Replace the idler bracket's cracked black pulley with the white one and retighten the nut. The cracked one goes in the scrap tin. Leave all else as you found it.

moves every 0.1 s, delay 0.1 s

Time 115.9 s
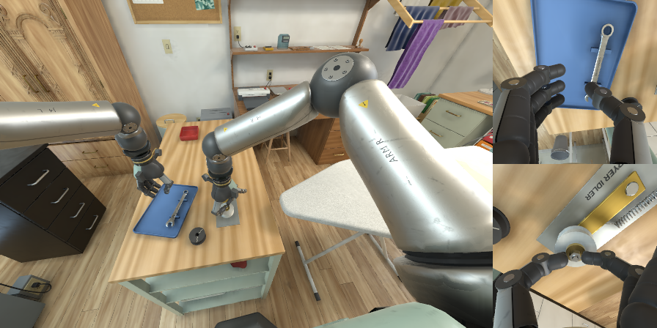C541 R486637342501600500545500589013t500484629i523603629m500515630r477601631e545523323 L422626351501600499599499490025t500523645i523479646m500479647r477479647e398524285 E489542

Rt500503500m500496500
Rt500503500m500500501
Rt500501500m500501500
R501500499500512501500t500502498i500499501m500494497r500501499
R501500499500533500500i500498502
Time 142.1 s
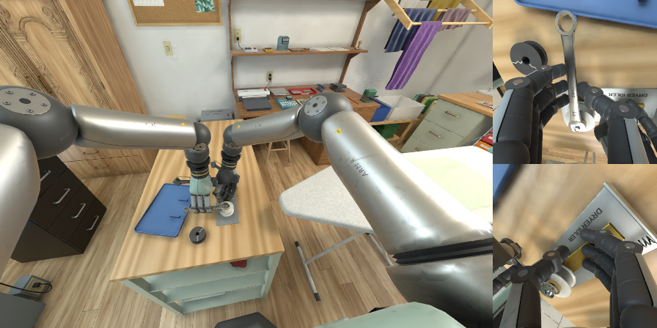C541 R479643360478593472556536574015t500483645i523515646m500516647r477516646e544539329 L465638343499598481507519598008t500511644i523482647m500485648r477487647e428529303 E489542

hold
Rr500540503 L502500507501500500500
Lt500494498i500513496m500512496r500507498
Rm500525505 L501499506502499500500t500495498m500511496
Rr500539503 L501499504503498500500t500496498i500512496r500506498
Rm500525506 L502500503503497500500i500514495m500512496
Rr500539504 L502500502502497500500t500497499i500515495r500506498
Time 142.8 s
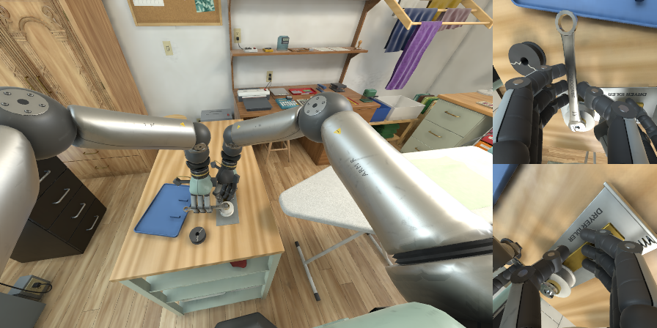C541 R479643360478593472556536575015t500483645i523515646m500516646r477516646e544539329 L465638343499599483507517598009t500511644i523481647m500485648r477487647e427529302 E489542

Rr500538504 L502499500502497500500i500514495
Rm500524506 L502499499503496500500
L502500498503496500500i500511495m500509496r500504498
R505521496r500537504 L502500497503496500500i500510496r500503499
Lt500493497i500508497m500507497
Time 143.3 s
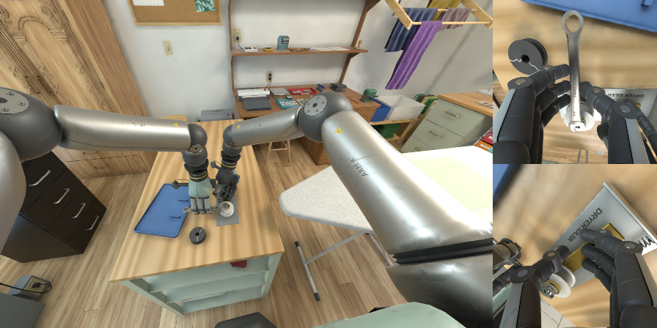C541 R479643359478593472556536575015t500483645i523515646m500516646r477516646e544539329 L465638342500599487500513599009t500514645i523486646m500488647r477489647e423528301 E489542

hold
Rr500536504
hold
Rm500523506
Rr500535504 L497500499
Rr500535505 L492500497
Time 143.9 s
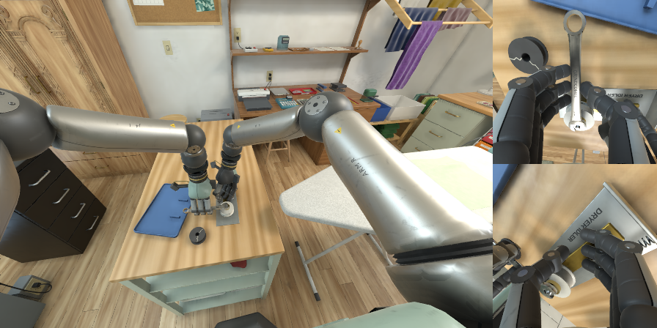C541 R479643359478593472556536575015t500483645i523515646m500516646r477516646e545539329 L465637341500599489498511599009t500515645i523486646m500488647r477490647e421528300 E489542

Rr500534505 L489501496
L487500496
Rm500523506r500534505 L485498495
L483496496
L477494502i500504498m500505498
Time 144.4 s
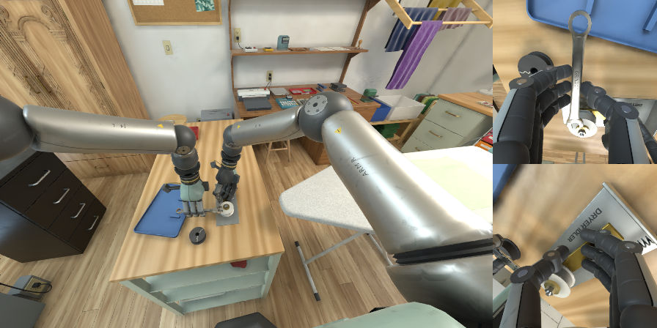C541 R479643359478593472556536575014t500483645i523515646m500515646r477515646e545539329 L459637338500599489498511599009t500515645i523488645m500489646r477489647e416527298 E489542

R505519495r500533505 L471492510
R505512495 L465489520e488502495
R505504495m500522506 L461489525500502500500e491504497
R505496496 L465491524500511500500e496505500
R506489498t500499500i500501500m500519504 L472492519500521500500e503502502
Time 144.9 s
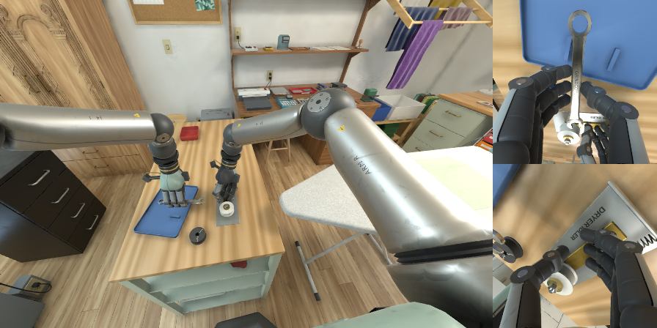C541 R480641357478593471556536575020t500483645i523515646m500521650r477523649e546538328 L440632346500599489502511599009t500515645i523488645m500489646r477489647e409526293 E489542

R509483500502503499500t500495500i500504500m500517501r500524500 L483496511500529500500e506500503
R510476500505506496500t500492500i500508500m500506498r500517498 L493498505501534500500e506500503
R512468500508508493500t500489499i500510500m500497496r500499497 L499500500501536501500e506500503
R514465500510510490500t500488499i500511500m500494495r500487497e505472492 L501502497501537501500e503502502
R515465501511512489500i500508500m500494496r500484497e503476492 L502503497501537500500
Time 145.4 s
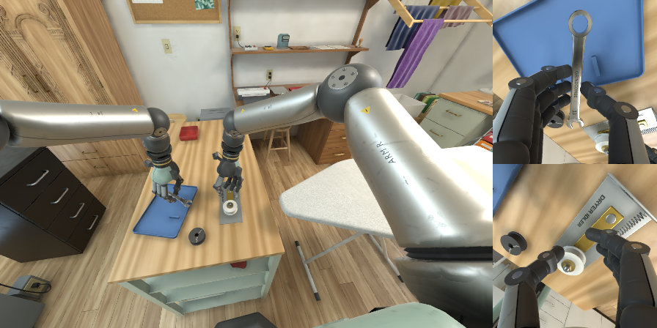C542 R485629357484597481566525571042t500475645i523524646m500535649r477546649e550527325 L433630350493599491557512581009t500515645i523488645m500489646r477489647e410526293 E489542

R515467501510512489500t500494500i500505500m500497498r500488498e498477490 L502503498501537500500e500501501
R513473501508509490500e494480490 L502502498500536500500
R509479501506507493500 L502503497500536500500t500491497i500503499r500504498e498501499
R505489500504504496500 L503503497501537500500e494505499
L503504497500536500500
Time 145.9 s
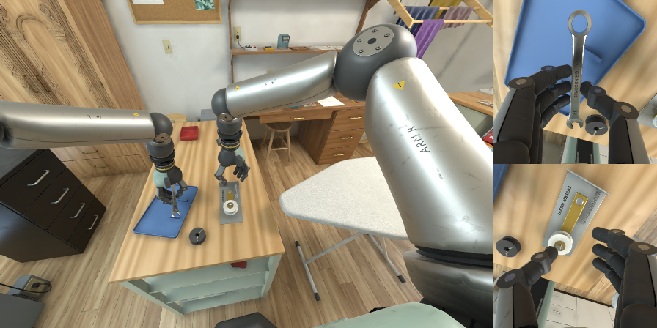C541 R491614359498600499580502560045t500468645i523530647m500531647r477531647e552514320 L434632349489599498596512524009t500515645i523488645m500489646r477489647e410525293 E489542

L502509498500531499500e493510500
L502516498500526500500e494515502
L501519498500515500500
L501517499
L500510499
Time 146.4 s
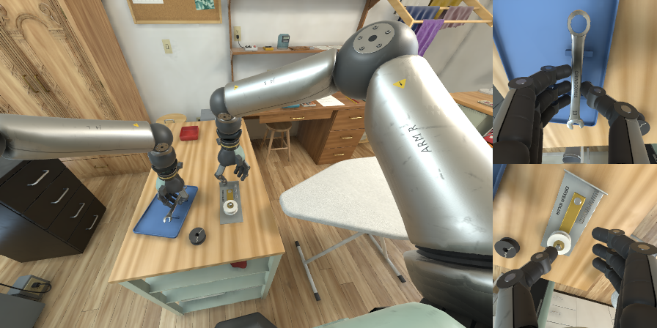C541 R491614359499600499580501560045t500468645i523530647m500531647r477531647e551513319 L435640349489599502597511480009t500515645i523487645m500488646r477489647e406530293 E489542

hold
L500499499501500500500
hold
L501499499500500500500
hold
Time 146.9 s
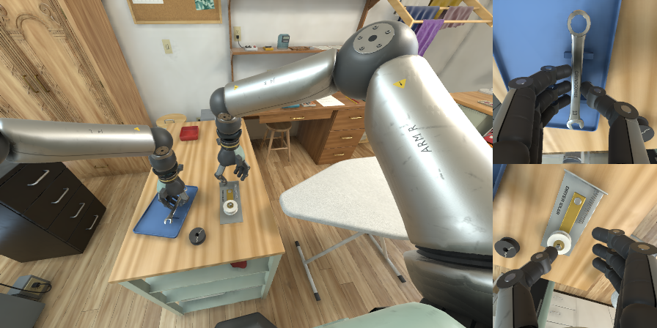C541 R491614359499600499580501560045t500468645i523530647m500531647r477531647e551513319 L434641349489599503597511480009t500515645i523487645m500488646r477489647e406531293 E489542

hold
R501499499
hold
L500498498
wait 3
L500505499497499496500
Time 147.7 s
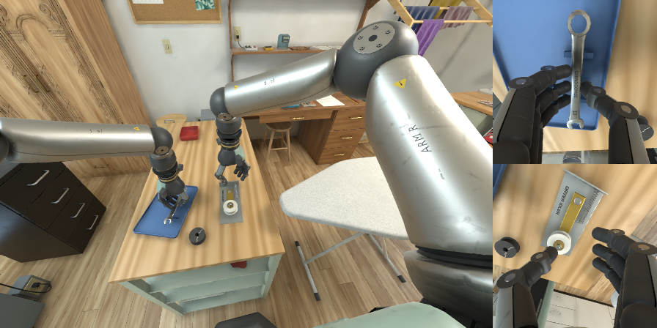C541 R491614359499600499580501560045t500468645i523530647m500531647r477531647e551513319 L434641349489599502597511480009t500515645i523487645m500488646r477489647e406531293 E489542

L499512499495499492500
L498513499497499493500
L499510499t500493497i500502500m500504499r500503499
L501504499t500498499i500501500m500501500r500501500
Lt500501500i500500499m500499500r500499500
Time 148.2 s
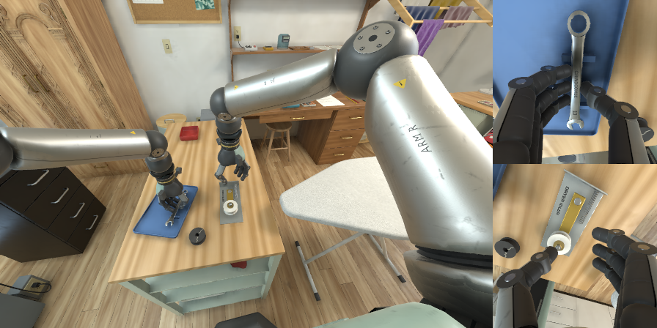C542 R492614359499600499580501560045t500468645i523530647m500531647r477531647e552513319 L434646348498600498598502481009t500515645i523487646m500488647r477489647e404536293 E489542

Li500500499
Lt500501500i500499500r500499500
Lt500501500m500499500r500499500
Lt500503500i500497500m500497500r500497500
Lt500507500i500493501m500492500r500492500
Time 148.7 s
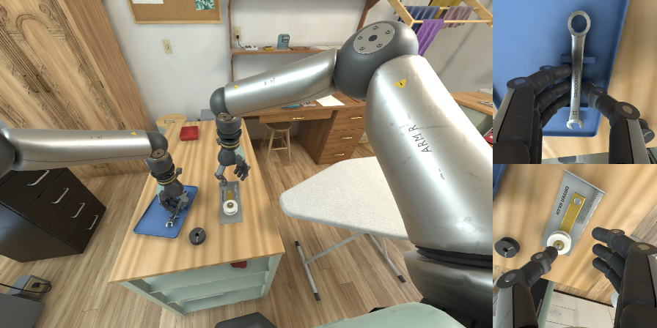C541 R491614359499600499580501560045t500468645i523530647m500531647r477531647e551513319 L434647348498600498598502481013t500517645i523486646m500487647r477487647e404536293 E489542

Lt500506500i500492501r500492500
Li500495501
hold
Lt500500499
hold
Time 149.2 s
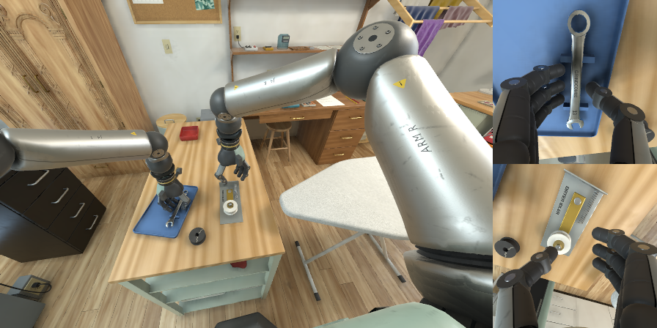C541 R491614359499600499580501560045t500468645i523530647m500531647r477531647e551513319 L434647348498600498598502481026t500523645i523479647m500479647r477479647e404536293 E489542

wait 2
L500490499
L501481498t500502500i500498500m500498500r500498500
L504478495t500505500i500495500m500494500r500495500
L509478489t500508500i500492500m500491500r500491500
L516479482t500511500i500490500m500489500r500489500
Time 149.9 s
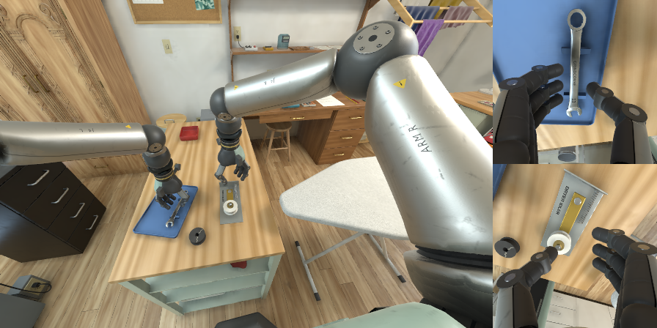C541 R491614359499600499580501560045t500468645i523530647m500531647r477531647e551513319 L435639347498600498598502481032t500526645i523476647m500476647r477476647e403532291 E489542

L521481476500499500500t500512500i500489500m500489500r500489500
L524489472500496500500t500512500i500488500m500489500r500489500
L525497470500494500500t500512500i500488500m500489500r500489500
L526502470500494500500t500509500
L526504470501494499500
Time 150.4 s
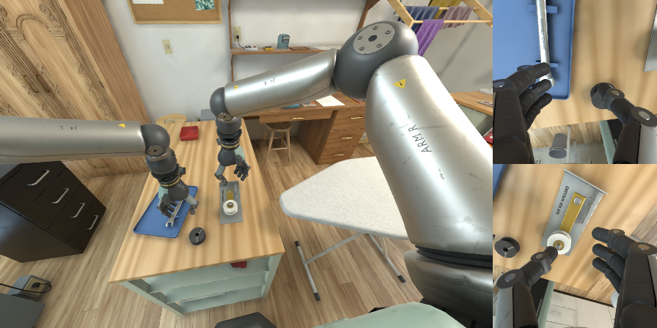C541 R491614359499600499580501560045t500468645i523530647m500531647r477531647e551513320 L447633333498600499599502487064t500541645i523459647m500459647r477459647e400527288 E489542

L526504470501493499500
L524503472500494499500
L519503478500495499500
L514502485
L507501492500498500500
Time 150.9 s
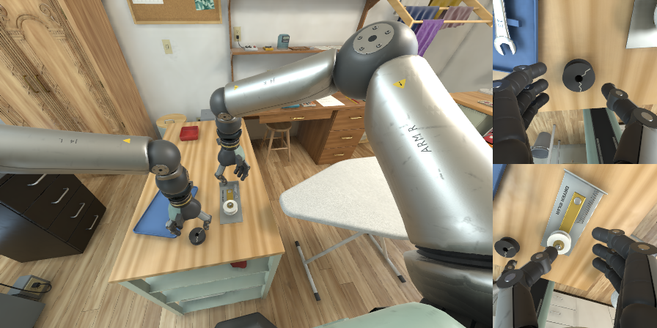C541 R491614359499600499580501560045t500468645i523530647m500531647r477531647e551514320 L460636320500600500600500498070t500545645i523456647m500457647r477457647e401530290 E489542

L502500497500499500500
hold
hold
L502508499e503503503
L502518499e505509506
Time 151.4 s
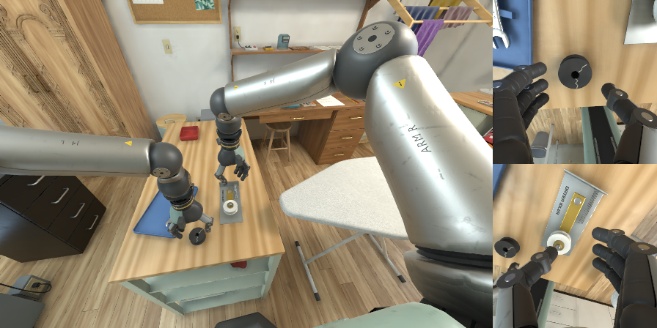C541 R491614359499600499580501560045t500468645i523530647m500531647r477531647e551514320 L461636319500600500600500499070t500545645i523456647m500457647r477457647e401530290 E489542

L501520499
L501517500
L501515499
L500513499
L500507499
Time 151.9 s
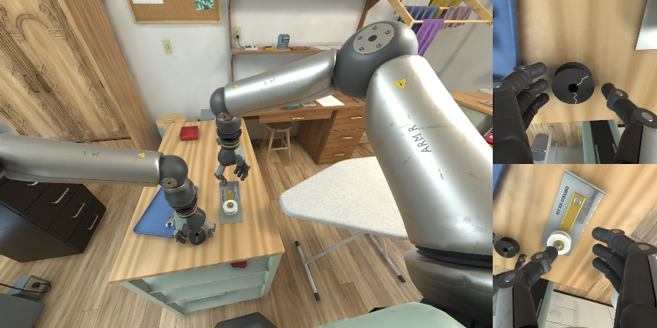C541 R491614359499600499580501560045t500468645i523530647m500531647r477531647e551513319 L461646318500600499600500499070t500545645i523456647m500457647r477457647e403535293 E489542

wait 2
Lt500498500i500502500m500501500r500501500
Lt500494500i500505500m500505500r500505500
Lt500491500i500509500m500508500r500508500
Lt500489500i500511500m500511500r500511500
Lt500488500i500511500m500512500r500511500
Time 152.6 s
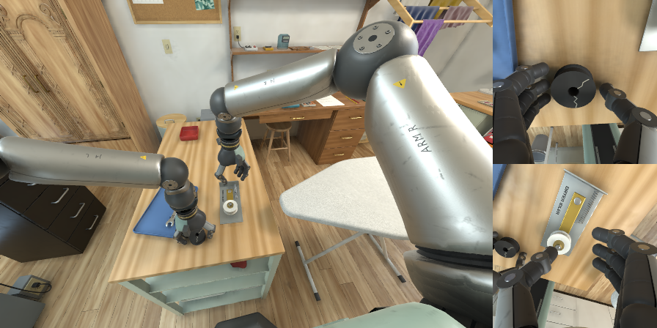C541 R491614359499600499580501560045t500468645i523530647m500531647r477531647e551513319 L461648318500600500600500499062t500541645i523461647m500461647r477461647e403537293 E489542

Lt500492500i500507500m500507500r500507500
Lt500496499i500501499m500502499r500502499
Lt500493498i500502499m500505498r500502499
Lt500488497i500503499m500508498r500504499
hold
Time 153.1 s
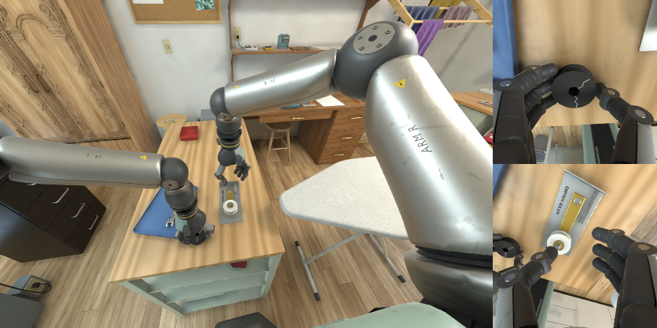C541 R491614359499600499580501560045t500468645i523530647m500531647r477531647e551513319 L461648318500600500600500499049t500533645i523470646m500466647r477471646e403537293 E489542

Lt500488497i500505499m500513498r500505499
Lt500489498m500515498r500505499
Li500504500
Lt500488498
hold
L501498499
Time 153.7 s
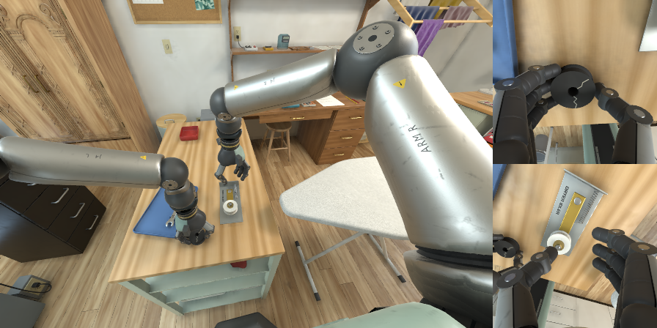C541 R491614359499600499580501560045t500468645i523530647m500531647r477531647e551513319 L461648318500600500600500499048t500531645i523474646m500466647r477474646e403537293 E489542

L501490499
L500481500
L498476504
L496475507
L494475512
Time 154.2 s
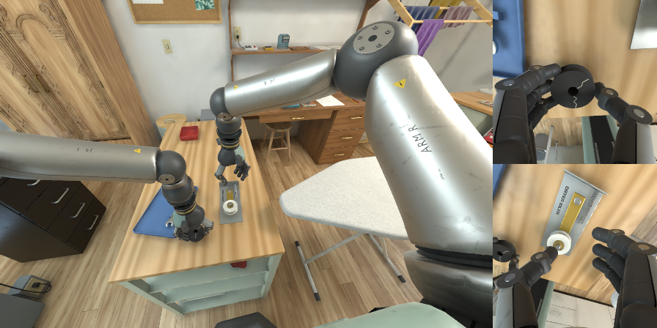C541 R491614359499600499580501560045t500468645i523530647m500531647r477531647e551513319 L461641319500600500600500499047t500531645i523474646m500466647r477474646e402533291 E489542

L492477515
L493481513
L496487509
L498493504
hold
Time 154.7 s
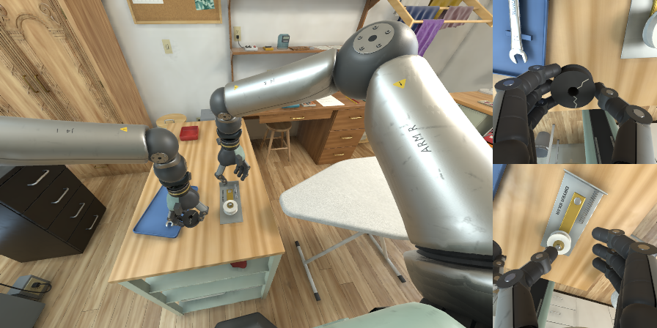C541 R491614359499600499580501560045t500468645i523530647m500531647r477531647e551513319 L457630326500600500600500499047t500531645i523474646m500466647r477474646e401527289 E489542

hold
hold
E507500
E528501
E559503
E592505
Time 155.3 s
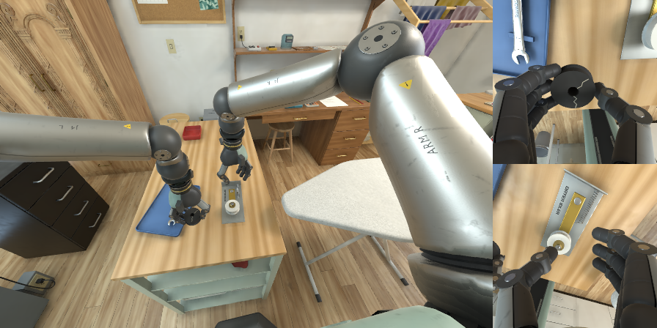C542 R496614359499600499582501557045t500468645i523530647m500531647r477531647e554513318 L461630328500600500600500496047t500531645i523474646m500466647r477474646e404526292 E491542

E620507
E638507
E645508
E639507
E622506
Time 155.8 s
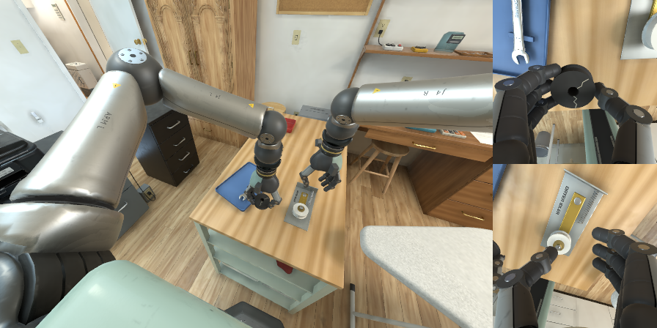C543 R575613340499600500600501498045t500468645i523530647m500531647r477531647e598513272 L528629335500600500578500438047t500531645i523474646m500466647r477474646e461526340 E527543

E594505
E559503
hold
hold
hold
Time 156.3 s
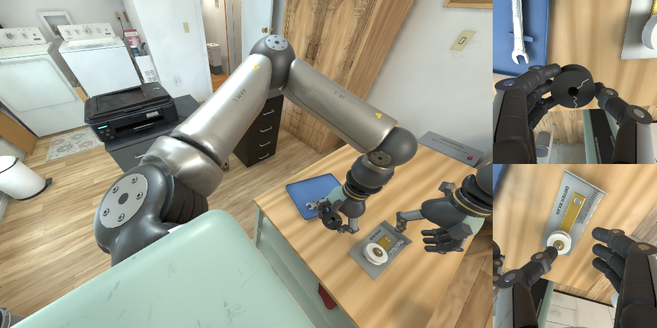C545 R619613295499600501587501452045t500468645i523530647m500531647r477531647e607512224 L575629313500600500541500409047t500531645i523474646m500466647r477474646e518525348 E554545

hold
hold
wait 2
B499502498
B497506494
B495512488
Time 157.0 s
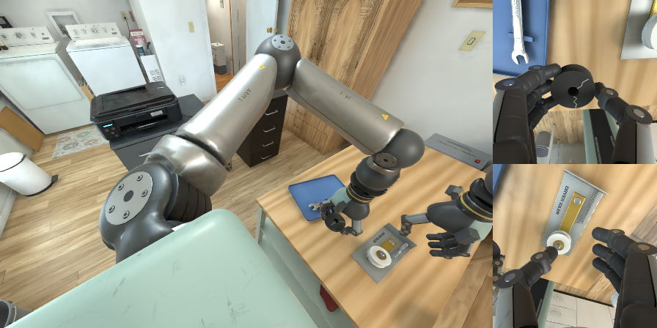C545 R620613293499600501587501450045t500468645i523530647m500531647r477531647e607512223 L576629312499600500539500408047t500531645i523474646m500466647r477474646e519525348 E555545

B493518483
B492523478
B490528473
B488533468
L499499500 B486537464
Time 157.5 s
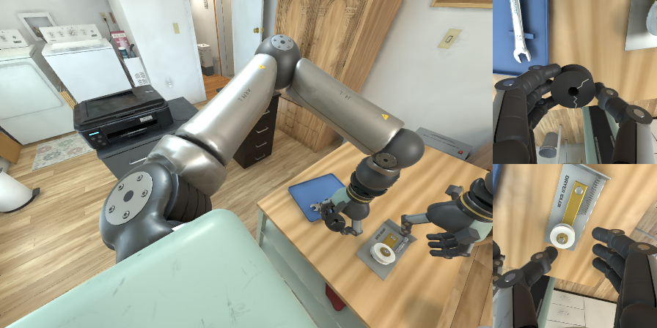C545 R620613293499600501587501450045t500468645i523530647m500531647r477531647e609512223 L576629312500600500539500408047t500531645i523474646m500466647r477474646e519525347 E555545

B484542460
B483546456
B482550451
B481553448
B480558445
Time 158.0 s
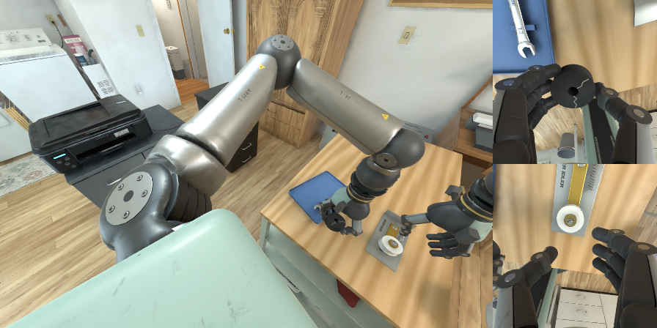C545 R620613294499600501587501450045t500468645i523530647m500531647r477531647e610512224 L576628312500600500539500408047t500531645i523474646m500466647r477474646e519525347 E555545

B479560443
B478562440
B478565438
B478567437
B477567436
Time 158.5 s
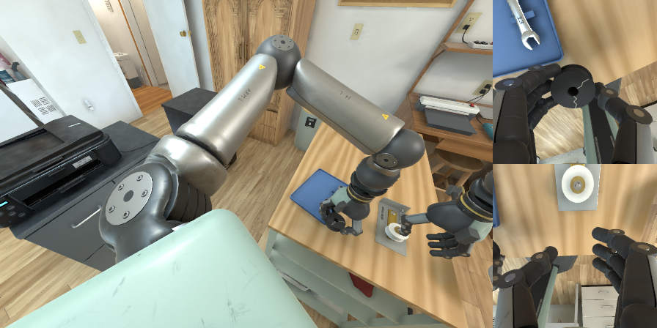C545 R620613294499600501587501450045t500468645i523530647m500531647r477531647e611512224 L576628312500600500539500408047t500531645i523474646m500466647r477474646e520525347 E555545

Li500504498r500503499 B476568434
B477568434
B477569434
B477569434
B477567436
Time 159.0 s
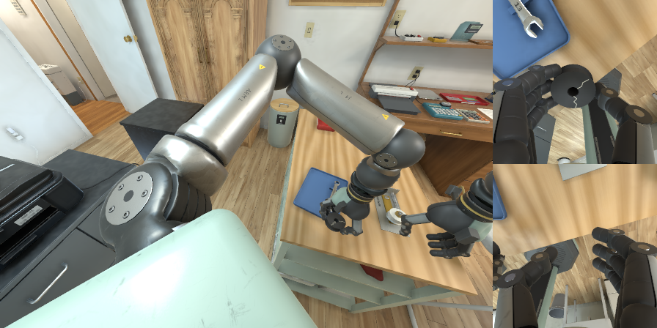C545 R620613294499600501587501450045t500468645i523530647m500531647r477531647e611512224 L576629312500600500539500408047t500531645i523474645m500466647r477474646e519525347 E555545

B477566437
B478563439
B479561441
B480558443
B480556446
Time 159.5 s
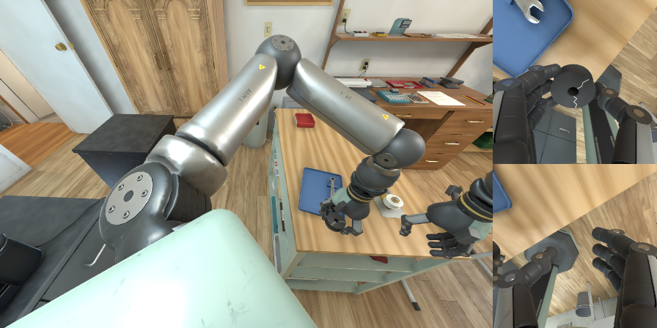C545 R620613294499600501587501450045t500468645i523530647m500531647r477531647e611512224 L577629312500600500539500408047t500531645i523474645m500466647r477474646e520525347 E555545

B482552450
B483549453
B484544458
B485540462
B487534467
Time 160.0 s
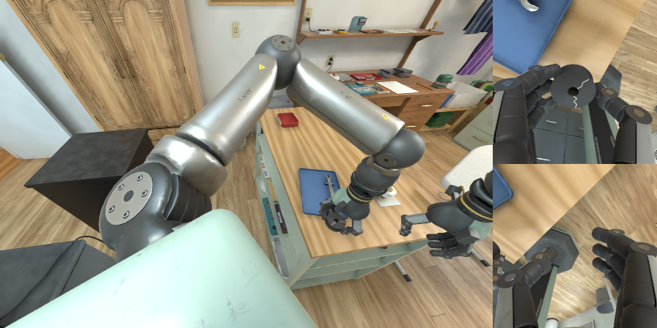C545 R620613293499600501587501450045t500468645i523530647m500531647r477531647e610512223 L577629312500600500539500408047t500531645i523474645m500466647r477474646e520525347 E555545

B489530470
Li500502500r500502500 B490525475
B492519481
B494514486
B497509491
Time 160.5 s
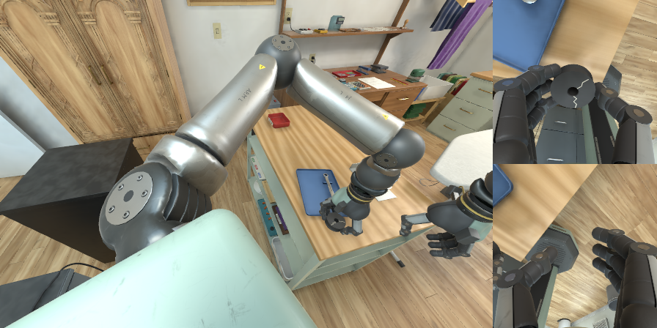C545 R620613293499600501587501450045t500468645i523530647m500531647r477531647e609512223 L577629312500600500539500408047t500531645i523474646m500466647r477474646e520525347 E555545

hold
B500505498
B502512495
B504522490
B505532486
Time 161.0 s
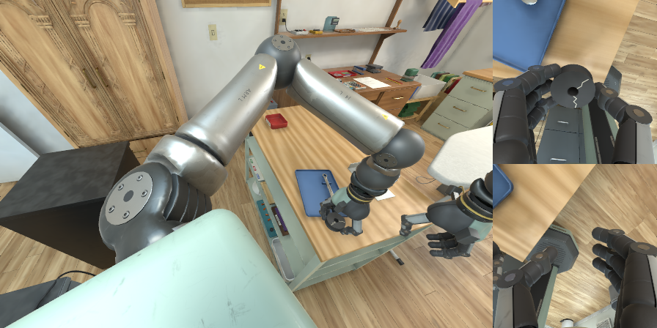C545 R620613294499600501587502450045t500468645i523530647m500531647r477531647e607512224 L576628312499600501539501408047t500531645i523474646m500466647r477474646e518525348 E555545

B506540483
B508548480
B509554477
B510558474
B511562472
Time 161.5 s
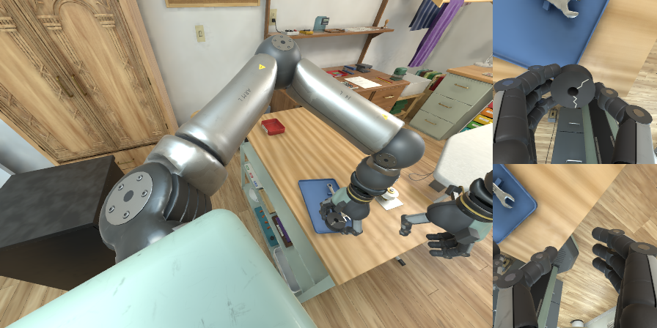C545 R620613294499600501587501450045t500468645i523530647m500531647r477531647e609512221 L576629312500600500539500408047t500531645i523474646m500466647r477474646e519525345 E555545

B512565471
B512567471
B512566471
B511564471
B511563472
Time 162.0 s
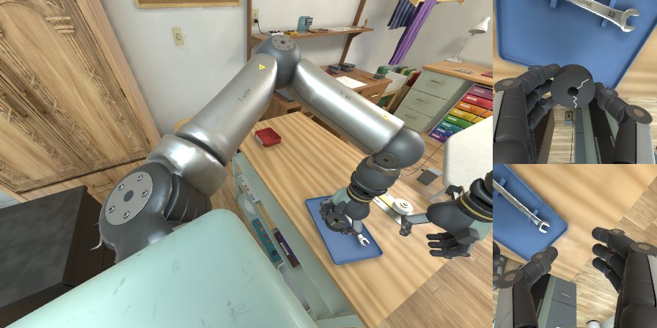C545 R620613293499600501587501450045t500468645i523530647m500531647r477531647e609512220 L576629312500600500539500408047t500531645i523474646m500466647r477474646e520525344 E555545

B510558475
B509553477
B508547479
B507539482
B505531486
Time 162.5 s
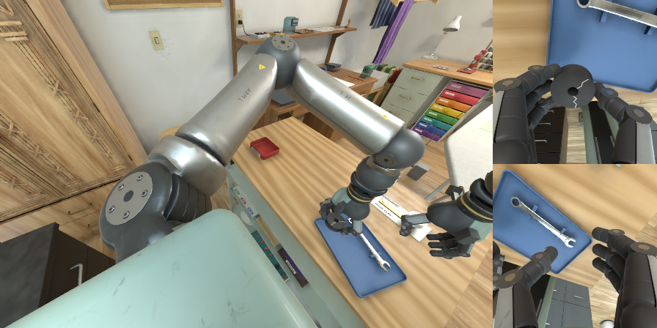C545 R620613293499600500587501450045t500468645i523530647m500531647r477531647e609512221 L577629312500600500539500408047t500531645i523474646m500466647r477474646e520525345 E555545

B504522490
B502513495
hold
hold
hold
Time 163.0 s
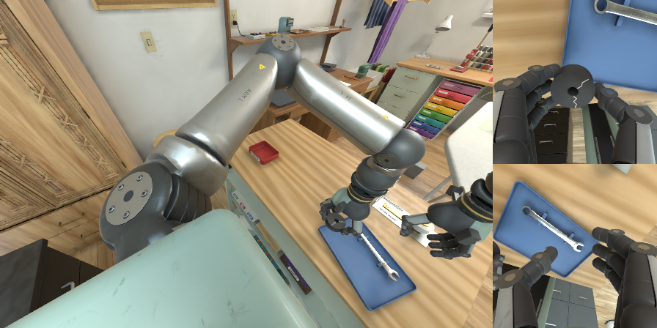C545 R620613293499600501587501450045t500468645i523530647m500531647r477531647e608512222 L576629311500600500539500408047t500531645i523474646m500466647r477474646e520525347 E555545

hold
hold
hold
hold
hold
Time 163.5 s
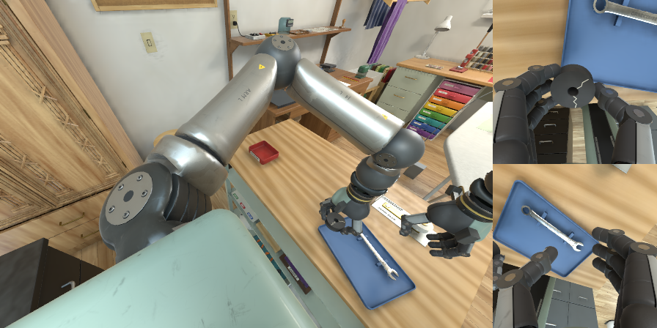C545 R620613293499600501587501450045t500468645i523530647m500531647r477531647e607512223 L576629312500600500539500408047t500531645i523474646m500466647r477474646e519525348 E555545

L496499507500492500500
L492499515500484500500
L490499518500482500500
L489499518500482500500
L490499517500482500500
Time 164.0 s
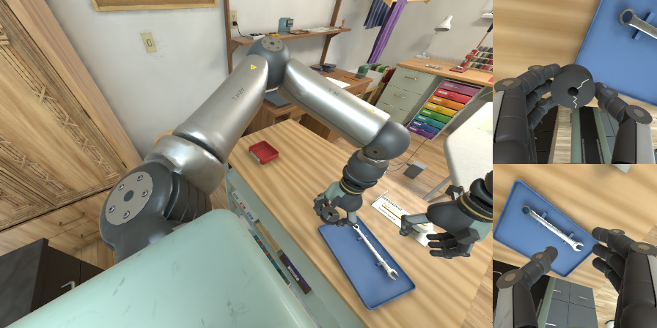C545 R620613293499600501587501450045t500468645i523530647m500531647r477531647e607512223 L573628318500600500559500419047t500531645i523474646m500466647r477474646e515526351 E555545

L490499517500481500500
L491498517501482500500
L491498517501482500500
L490499517500482500500
L490499518500482500500
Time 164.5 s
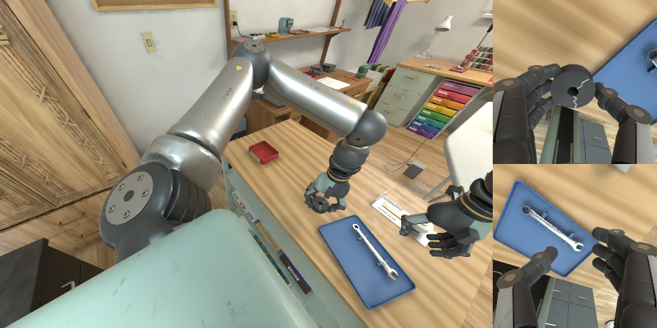C545 R620613293499600501587501450045t500468645i523530647m500531647r477531647e607512223 L568628329500600500583500445047t500531645i523474646m500466647r477474646e506528356 E555545

L491499518500482500500
L491499517500482500500e489501504
L491498517501482500500
L491498517501481500500
L490499517500481500500
